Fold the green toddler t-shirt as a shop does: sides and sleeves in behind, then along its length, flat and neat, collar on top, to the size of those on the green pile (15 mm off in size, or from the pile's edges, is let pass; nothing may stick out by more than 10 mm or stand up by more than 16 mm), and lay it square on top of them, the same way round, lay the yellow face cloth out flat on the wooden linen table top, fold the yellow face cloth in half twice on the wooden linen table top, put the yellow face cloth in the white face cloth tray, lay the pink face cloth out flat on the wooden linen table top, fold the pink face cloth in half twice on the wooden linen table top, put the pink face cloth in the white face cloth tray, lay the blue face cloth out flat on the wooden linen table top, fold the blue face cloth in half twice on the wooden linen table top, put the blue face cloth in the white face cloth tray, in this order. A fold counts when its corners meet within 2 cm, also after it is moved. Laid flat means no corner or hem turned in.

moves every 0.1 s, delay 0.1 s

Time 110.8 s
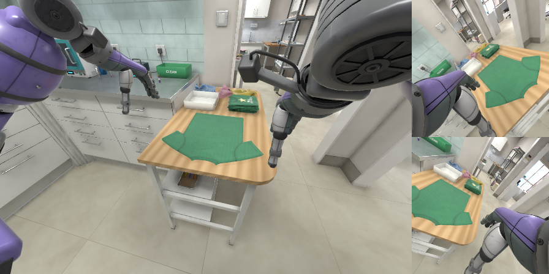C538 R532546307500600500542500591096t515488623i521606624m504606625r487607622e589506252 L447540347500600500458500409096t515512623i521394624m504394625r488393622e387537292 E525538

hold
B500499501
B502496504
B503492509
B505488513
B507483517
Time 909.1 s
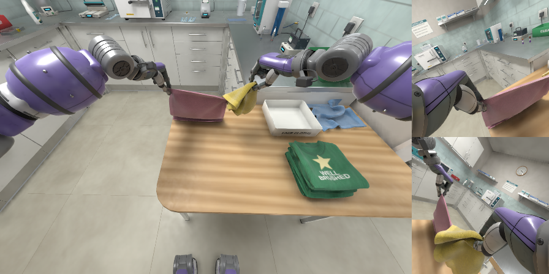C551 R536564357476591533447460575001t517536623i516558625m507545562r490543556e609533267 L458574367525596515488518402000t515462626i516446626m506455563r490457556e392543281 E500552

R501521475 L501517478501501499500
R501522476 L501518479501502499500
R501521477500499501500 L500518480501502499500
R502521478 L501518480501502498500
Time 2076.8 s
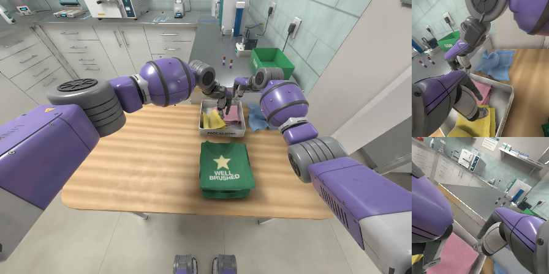C551 R530600393485597518477479595003t515534625i516560626m506544574r490540566e558570290 L515600363511598482437493423010t515471625i515436626m506456575r490460566e440542303 E500552

R498511502499503502500t500502500 L502507501496496497500
R498511502499503501500t500501500i500498500 L502507500496496497500i500501500
R498510502t500501500 L501507500497497497500
R498507502499502501500 L501506500498497497500
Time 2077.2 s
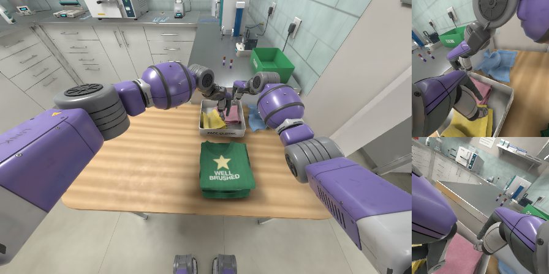C551 R529605394483597516482481596000t515536625i516558626m506544574r490540566e555570290 L516603363517596478441491420009t515470625i515436626m506456575r490460566e441545302 E500552

R499504501i500501500
Ri500501500
hold
hold
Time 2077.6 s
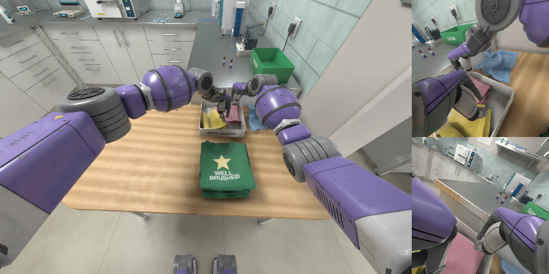C551 R528606394483597516483481597000t515536625i516558626m506544574r490540566e555570290 L516604363519595477443492418009t515470625i515436626m506456575r490460566e441546302 E500552

R500504500
R501507500t500501500i500499500
R501509500
R501509500
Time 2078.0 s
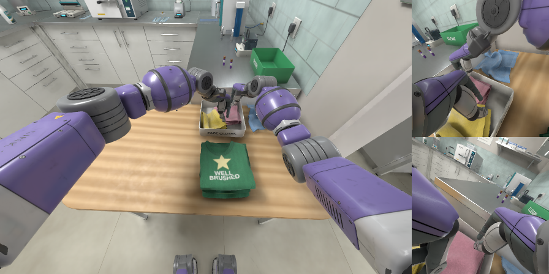C551 R529608394483597516483481597000t515536625i516557626m506544574r490540566e555570290 L516604363519595477443492418009t515470625i515436626m506456575r490460566e441546302 E500552

R501509500 L500500500499500500500
R501509500501500499500
R501508500 L500500500
R501509499
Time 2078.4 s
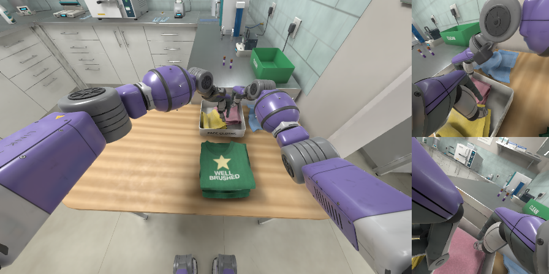C551 R529612394484597517483480597000t515537625i516557626m506544574r490540566e554571290 L516604363519595476443491419009t515470625i515436626m506456575r490460566e441546302 E500552

R501506500
hold
hold
hold
hold
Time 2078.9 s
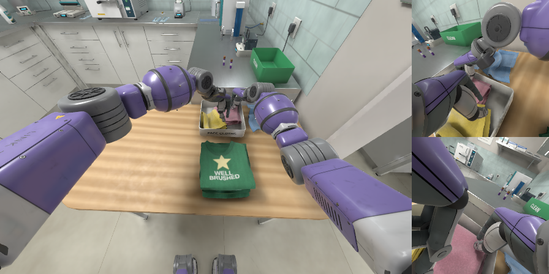C551 R530614394484597517483480597000t515537625i516557626m506544574r490540566e554571290 L516604363519595476443491419009t515470625i515436626m506456575r490460566e441546302 E500552

R500501500
R500502500
R500503500
R500503499
R500503499
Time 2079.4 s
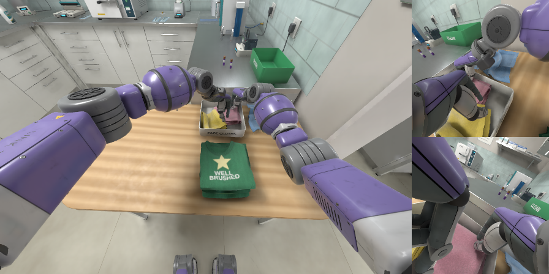C551 R530615394484597517483480597000t515537625i516557626m506544574r490540566e554571290 L516604363519595476443491419009t515470625i515436626m506456575r490460566e441546302 E500552

R500503500499500500500
R500503500
R499503500
R500503500
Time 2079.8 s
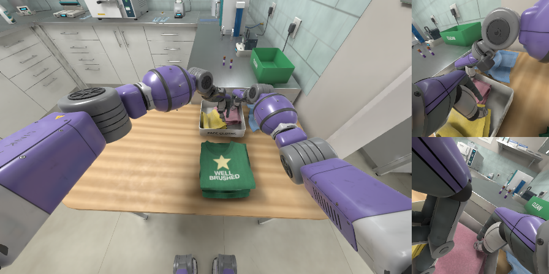C551 R529616394484597516483481597000t515537625i516557626m506544574r490540566e554571290 L516604363519595476443491419009t515470625i515436626m506456575r490460566e441546302 E500552

R500503500
R500503500
R500504500
R500503500
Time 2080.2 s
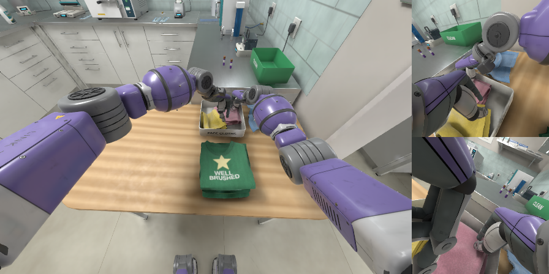C551 R529617394484597516483481597000t515537625i516557626m506544574r490540566e553571290 L516604363519595476443491419009t515470625i515436626m506456575r490460566e441546302 E500552

R500503500
R500503500
R500504500
R500504500t499499500
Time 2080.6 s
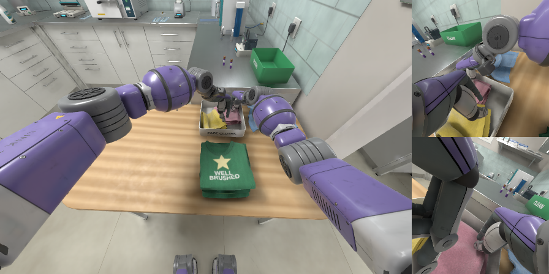C551 R529618394484597516483481597000t515537625i516557626m506544574r490540566e553571290 L516604363519595476443491419009t515470625i515436626m506456575r490460566e441546302 E500552

R500500500
hold
Ri500500499
hold
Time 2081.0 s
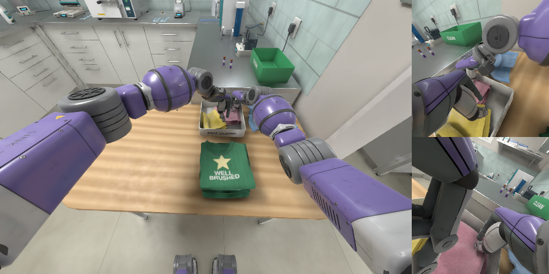C551 R529618394484597516483481597000t515537624i516557626m506544574r490540566e553571290 L516604363519595476443491419009t515470625i515436626m506456575r490460566e441546302 E500552

hold
hold
L500504500
Ri500500501 L500507500500499500500
L500509500
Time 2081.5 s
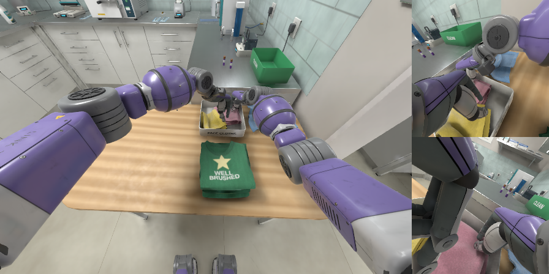C551 R529618394484597516483481597000t515537624i516557625m506544574r490540566e553571290 L516605363519595476443491419009t515470625i515436626m506456575r490460566e441546302 E500552

L500509501500499500500
L500509501500499500500
L500509501
Rt500498500 L500509501500499500500
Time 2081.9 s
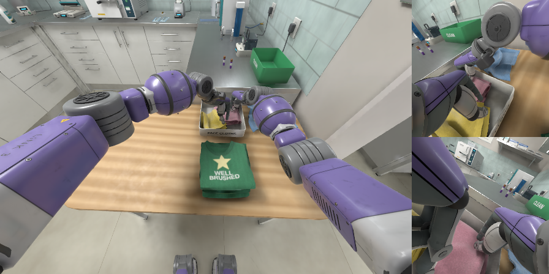C551 R529618394484597516483481597000t515537624i516557626m506544574r490540566e553571290 L516608363520595476444491418009t515470625i515436626m506456575r490460566e442548302 E500552

Ri500500499 L500509501500498500500
L500509501
Ri500501499 L500508500
L500505500
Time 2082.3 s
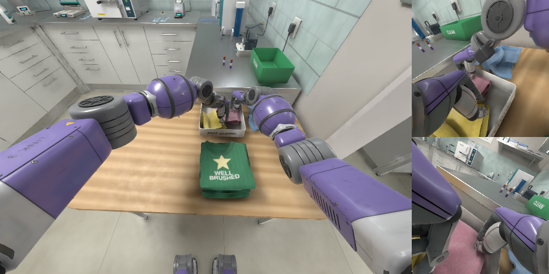C551 R529618394484597516483481597000t515536624i516557625m506544574r490540566e553571290 L516612363520595476446491417009t515470625i515436626m506456575r490460566e443550301 E500552

Rt499500500m500500499r500500499 L500502500
hold
Rm500500498
Rr500500499
Ri500499500 L500501500
L500502500
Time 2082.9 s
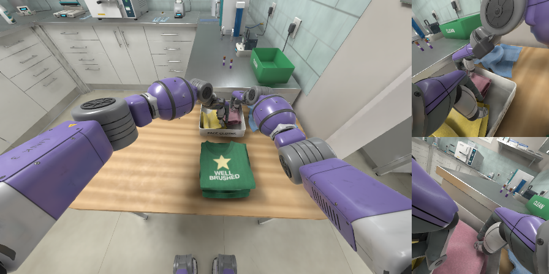C551 R529618394484597516483481597000t515537624i516557625m506544573r490540565e553571290 L516613363520595476445491417009t515470625i515436626m506456575r490460566e443551301 E500552

L500503500
L500503500
L500503500500499501500
hold
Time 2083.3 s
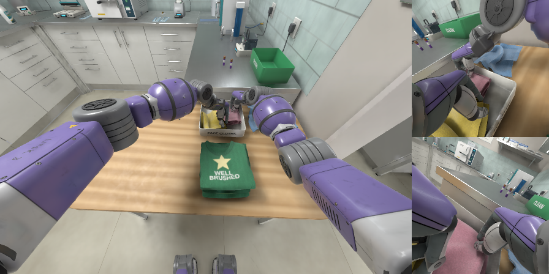C551 R529618394484597516483481597000t515537624i516557625m506544572r490540565e553571290 L516614363520595476445491417009t515470625i515436626m506456575r490460566e444551301 E500552

L501502501
L500503501
L500503500
L500502500
